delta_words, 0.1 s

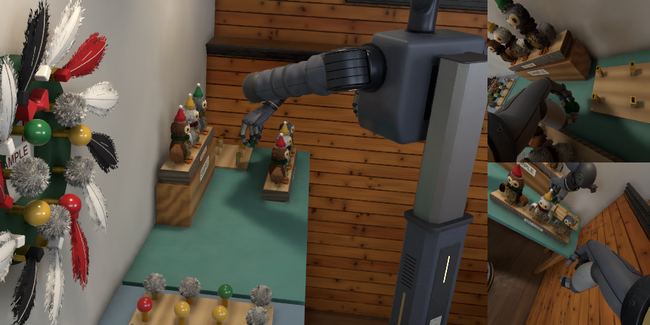R 458 569 1960, 0 100 0, -97 0 24, 14, tips 14 26 125, 15 68 125, 6 43 74, -10 41 66, -21 39 59. L 61 670 1893, 0 100 0, 85 0 52, 22, tips 15 -29 124, 24 -66 125, 6 -66 125, -9 -41 57, -21 -41 52. Base. Camera 775, 2 37 93, 100 -5 0

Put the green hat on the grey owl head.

R right 0 open 1t500501500i500500500m500500499r500500500l500500499 L right 40 up 35 away 29 cw 17 close 15t501491498i499504499m500504498r499500500l500500500 B500500500
